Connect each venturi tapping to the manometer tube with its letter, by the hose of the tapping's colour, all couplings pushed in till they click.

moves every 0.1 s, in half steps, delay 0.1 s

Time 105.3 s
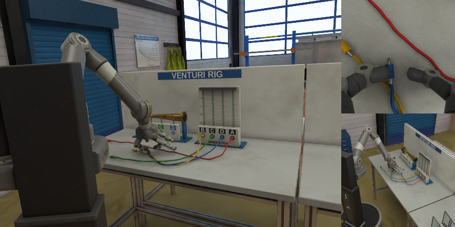C512 R465615586507588547600492501026t500475658i530623659m500524660r470625657e396479546

R489506502499516497500
R488510504499520497500
R488514504499518497500t500504500i500502498m500496500
R494516501501510498500t500505500m500495500
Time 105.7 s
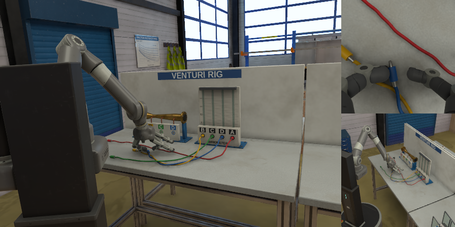C512 R463617587514588546599491488025t500475658i530623659m500523660r470625657e389481546

R499514502m500495500
R502510501t500504500m500495500
Rm500495500
Rt500499500m500495500
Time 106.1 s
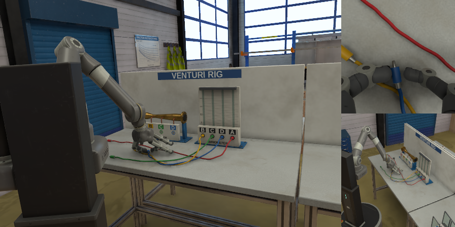C512 R462618587514588546599491487016t500478658i530622659m500517660r470625657e389482547

Rm500495500
Rm500495500
R502504501m500495500
Rm500495500
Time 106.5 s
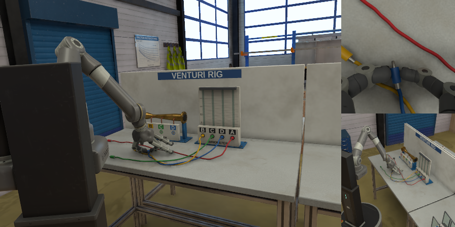C512 R462618587514588546599491487012t500477658i530622659m500512660r470625657e389482547

Rt500502500m500499499
Rt500509497i500501499m500489494r500498502
Rt500516493i500497502m500480486r500494505
Rt500520490i500493505m500473481r500490508
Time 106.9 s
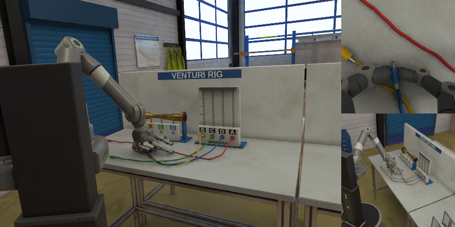C512 R462618587514588546599491487008t500478658i530620661m500509659r470623658e389482547

Rt500520489i500492506
R503498499i500494504r500492506
R500492500t500520488i500498502m500473481r500492506
R498484499t500521488r500492506
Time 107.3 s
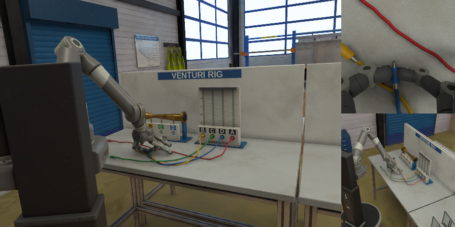C512 R462617587515588546599491487007t500479659i530607671m500509660r470615665e388482546

R497474498t500518490i500501499m500476484r500492505
R492468494498492499500t500515492i500498501m500480488r500492505
R485466490499482497500t500511494i500495503m500485492r500492505
R481472485501474498500t500512494i500495503m500484491r500492505
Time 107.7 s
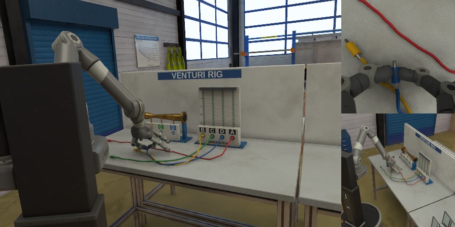C512 R460611586513588546599489493007t500480659i530606671m500509660r470606671e388475541

R480480484501470498500t500513492m500481488r500492504
R478488483502468497500t500515491m500479486r500495502
R475494480501466496500t500517490m500476484r500497501
R474500478501466496500t500518488m500474481r500496501
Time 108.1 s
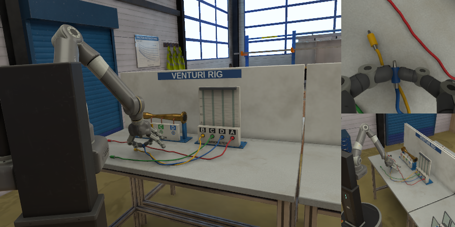C512 R455608582503587549597486518007t500480659i530603673m500510661r470598675e391471538

R474502478501466498500t500520487m500472479
R473504482501466498500r500497501
R476508482499466497500
R478514483499466497500
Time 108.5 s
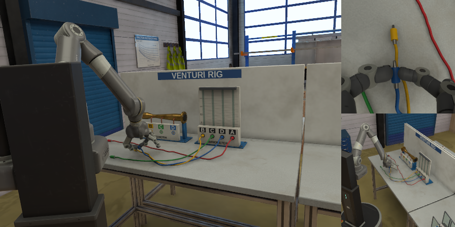C512 R449609577493587549589483542007t500480659i530603673m500510660r470594676e395470537

R481518485501468498500
R486526488501470498500
R490530493499472497500
R493528496499480497500
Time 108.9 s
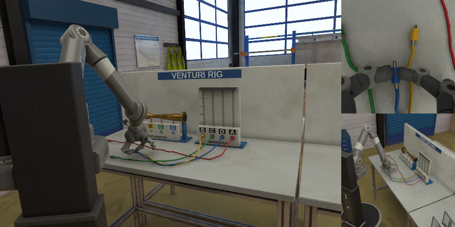C512 R445614575483587547576481562007t500480659i530603673m500510660r470594676e400473542

R497522498501490498500
R499514497t500519488i500499500m500473481
Rt500516490i500498501m500477485r500497502
Rt500515491i500498501m500479487
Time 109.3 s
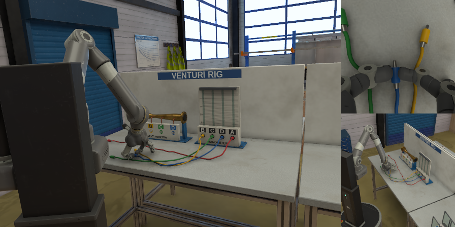C512 R445617574482587547573480565007t500480659i530601674m500510661r470595676e401476544

Rt500516490i500497501m500477485r500498501
Rt500517490i500498501m500476484r500499500
Rt500513492i500504497m500483488r500505497
Rt500503497i500516490m500499496r500513493
Rt500495500i500516490m500512499r500522488
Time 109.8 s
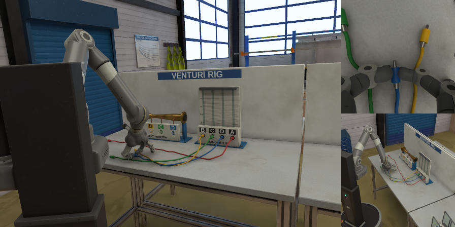C512 R445617574482587547573480565007t500480659i530604672m500510660r470598674e401476544

Rt500494501i500516489m500514500r500521487
Rt500492501i500514489m500515501r500516489
Rt500493500m500507501r500507494
R500502500500500500500t500494499m500502500
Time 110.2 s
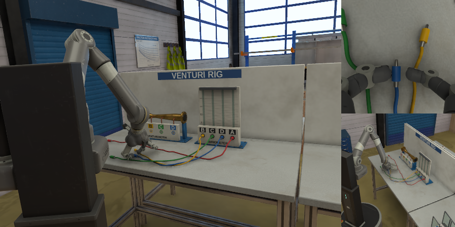C512 R445617574481587546573481565026t500475658i530622659m500525660r470619662e402476544

Rm500499500r500505496
Rr500505496
R498500499
R494488498500498500500r500503497
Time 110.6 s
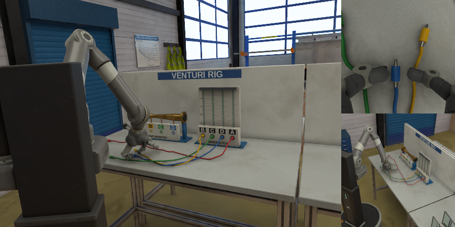C512 R445617574481587546573481565028t500473657i530624657m500524660r470623659e402476544

R491474496500496500500
R478464493498490503500t500500501e485468468
R462460489494482506500t500502500r500504496e485464461
R444466486491478506500t500503500r500504496e484462460
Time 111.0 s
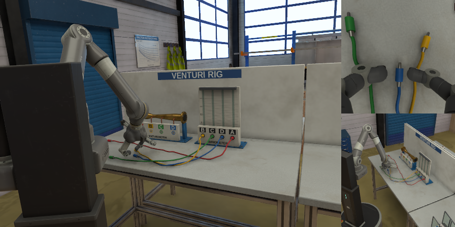C512 R440610573476587542568484572029t500472658i530624657m500524660r470622660e399469537

R431476485491474506500e481470463
R432488486493476507500e484484477
R447498489493480507500
R465506495494484506500
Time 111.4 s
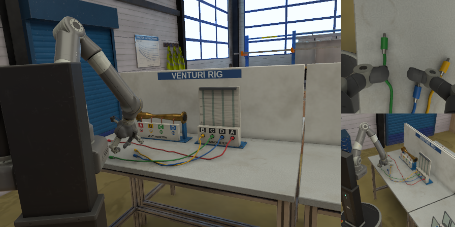C512 R426607569465588532555491583027t500474657i530624657m500524660r470622660e396465532

R477508502496490502500
R489506502499496502500
R496502499
hold
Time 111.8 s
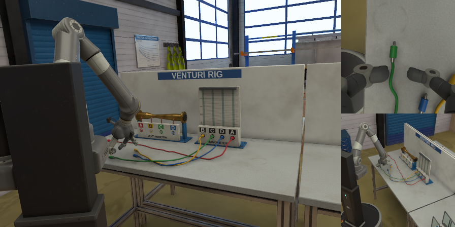C512 R423608569463588529551493586027t500474657i530624657m500524660r470622660e395466533

hold
R487514498
R473528497500502500500t500503500m500496500r500503497
R471538497t500504500m500495500
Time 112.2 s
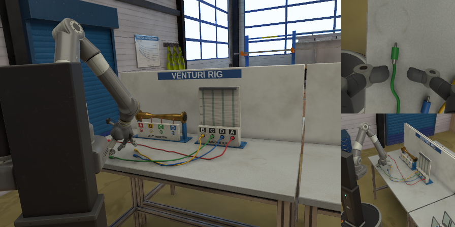C512 R420611569463588529552494585026t500475657i530625657m500523660r470622660e394467534

R476540500500502500500m500495500
R488534504t500504500m500495500
R497524505m500495500
R501512506t500503500m500495500
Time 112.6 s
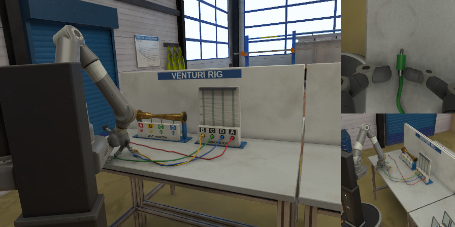C512 R417618570463588530552493585016t500479658i530625657m500517660r470621660e392472539

R504506508t500503500m500495500
R504504508t500504500m500501500
R503504507
R502504504t500504500
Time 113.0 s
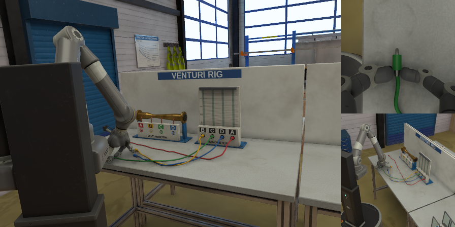C512 R417618571464588531553492585010t500482658i530625657m500515660r470621661e392473540

Rt500504500
Rt500504500
Rt500504500
Rt500504500
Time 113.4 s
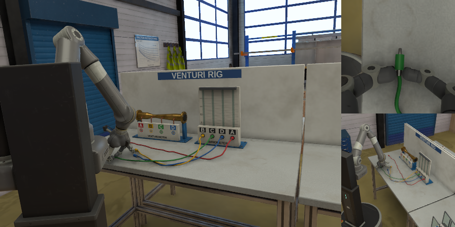C512 R417618571464588531553492585008t500486658i530625657m500517660r470621661e392473540

R501502503t500502498i500499501m500493497r500503497
R502498504t500508494i500493505m500482490r500500499
R502490504t500513490i500493506m500473483r500496503
R504474505t500516489i500492506m500472482r500494505
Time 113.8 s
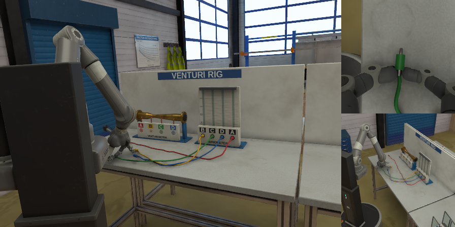C512 R417617571464588531553492585007t500486658i530620661m500516660r470617663e392472539

R506460506497504501500t500517488i500492506r500494505
R510456509501514496500t500515490i500492506m500476485r500495504e479466457
R515460513502524489500t500512492i500492505m500481489r500494504
R519466518503528485500t500513492i500492505m500479488r500496503
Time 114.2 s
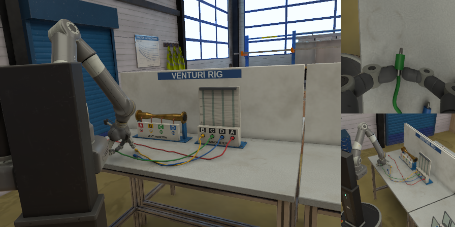C512 R420609573471589534561490579007t500486658i530611667m500516660r470609669e388465530

R525470524504530483500t500515490i500492505m500476485
R530474527504532483500t500517489i500492505m500474483
R530478530504532483500t500518488i500492505m500472481
R535482533504532483500t500518487i500492504
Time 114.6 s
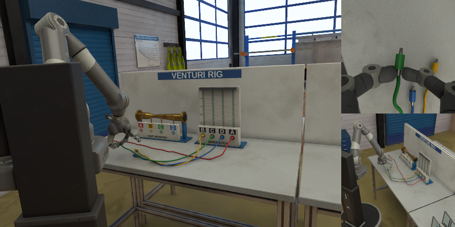C512 R426603579490591541576480562007t500486659i530602673m500515660r470607671e381461522

R538486537504532483500m500471481
R541488540504532483500
R541490542505532482500i500497501
R546494543505532482500
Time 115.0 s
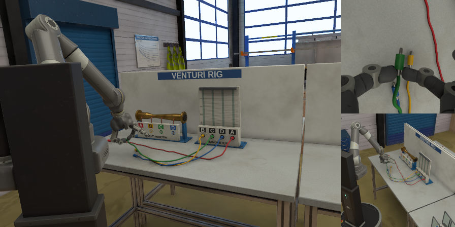C512 R436600588512589543586469541007t500486659i530596676m500515661r470607671e372465522

R545496545504532483500
R545500547504532483500
R545502547505532482500
R544502546504530483500e465552534
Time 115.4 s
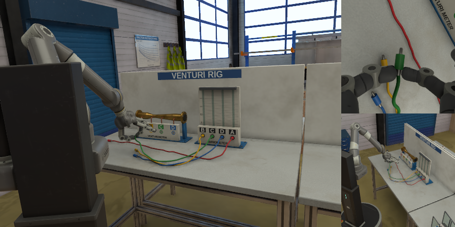C512 R446599598533585541589457518007t500486659i530594676m500515661r470607671e365473527

R542504545503528485500e451568537
R540506544504528483500e440590539
R537508542504530483500e439604536
R537508542503530485500e447614536
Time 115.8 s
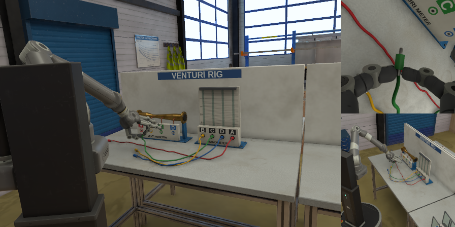C512 R456600607550580533585447498007t500486659i530594676m500515661r470607671e354491536

R539508543503530485500e453622534
R537510542504530483500e464628531
R534512542504532483500e477632530
R532512541506530485500e491628528
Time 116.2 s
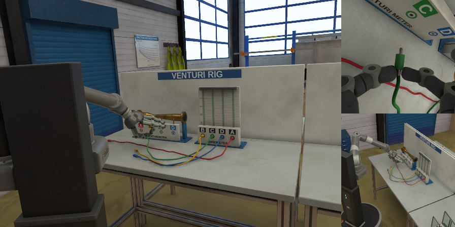C512 R464602616565573521576438478007t500486659i530594676m500515661r470608671e347519543

R530512537506528485500e507618526
R524512533503522488500e512590522
R521510529502512494500e521554519
R516508523
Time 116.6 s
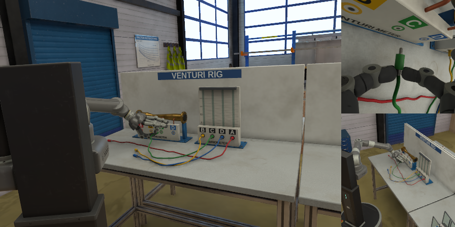C512 R470605624574566511565433465007t500486659i530594676m500515661r470608671e350539549

R509504511501500498500t500516489i500499501m500475484
Rt500513492i500495502m500480488r500498501
Rt500510494m500485492
Ri500498501
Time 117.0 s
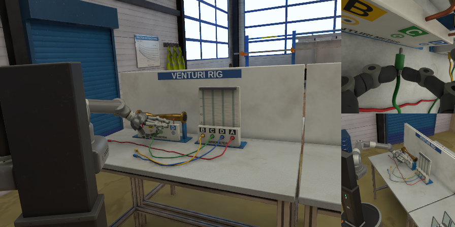C512 R471605625575566511565432465007t500485659i530591678m500515661r470606672e351541549

R501502503499496502500i500502499r500498501
R503504509496492502500
R507502514496490502500
R508502517498490503500i500502499r500498501
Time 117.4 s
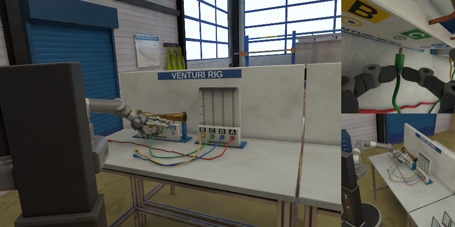C512 R472606627573567513567433469007t500485659i530593677m500515661r470604673e352538551

R507502514499494502500r500498501
R505500511r500498501
R506500509r500498501
R506500509r500498501
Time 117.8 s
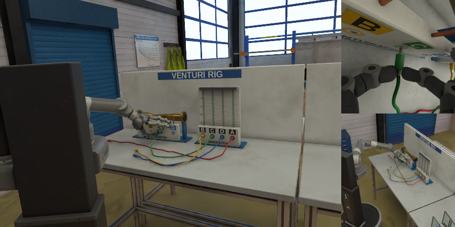C512 R473606630572567515568433471007t500485659i530594676m500515661r470602674e355537552

R504500508
Rt500512493i500501500m500482490r500498501
Rt500513492m500480488
Rt500515490m500477485
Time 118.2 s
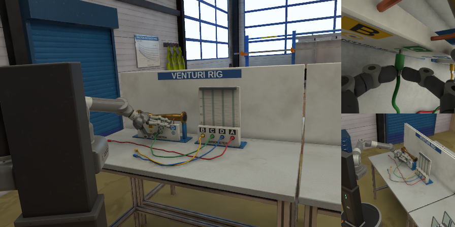C512 R474606630572568515568433471007t500486659i530595676m500515661r470600675e355538552

Rt500517489m500475484r500499500
Rt500519487m500471480r500499500
R503500507r500499500
R504500508r500497501
R505498511r500496501
R505500511
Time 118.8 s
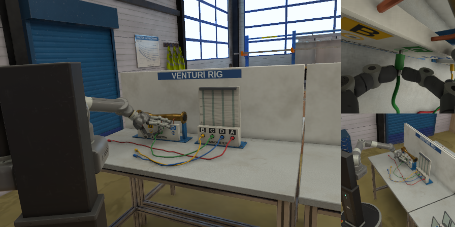C512 R474606631572568515568433471007t500486659i530595676m500515661r470597675e356538553

R505498511
R507498512
R505498513
R507498514
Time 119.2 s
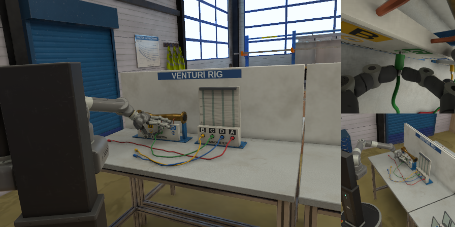C512 R474606631572568515569433471006t500486659i530595676m500515661r470594676e356538553

R506498516
R508498517
R509498518
R509498516
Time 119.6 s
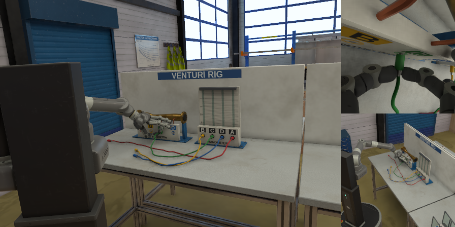C512 R475607632572568515569433471006t500486659i530595676m500515661r470594676e357538554

R506496516
R508496517
R508496520
hold
hold
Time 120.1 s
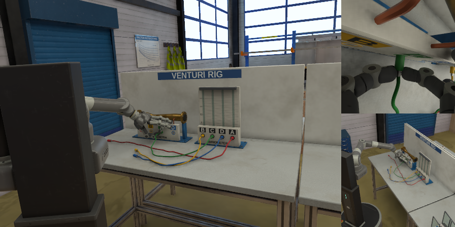C512 R475607632572568514569433471006t500486658i530595676m500515661r470594676e358538554

R504496512
R499496504
R497496501500500500500
R497496498
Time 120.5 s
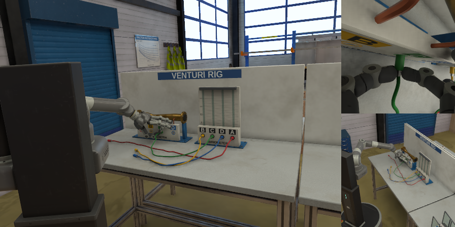C512 R475607632572568515569433472006t500486659i530595676m500515661r470594676e357538554

R497498501t500512491i500508496m500479486r500508497
R499498502t500499496i500519489m500495494r500516491
R501498503t500489500i500523486m500507498r500522487
Rt500487501i500520487m500509499
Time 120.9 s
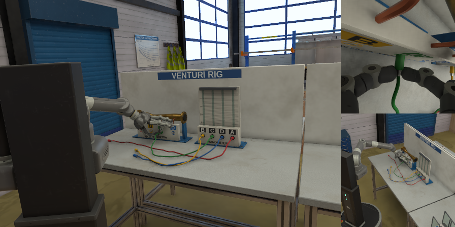C512 R475606632572568515568433472008t500484657i530609668m500515659r470608669e357538554

Rt500488501i500515489m500511501r500513491
Rt500494500i500509493m500506501r500510493
Rt500498499m500502500r500508494
R498498499m500499500
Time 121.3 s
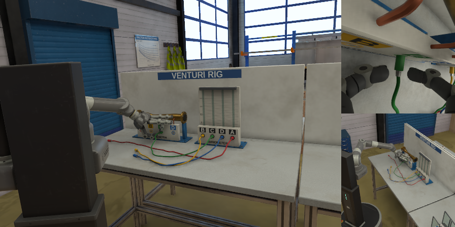C512 R475606633572568515569433472028t500474658i530624658m500525660r470623658e357538554

R491490499
R482482495
R475472488501496503500
R469466482500492507500
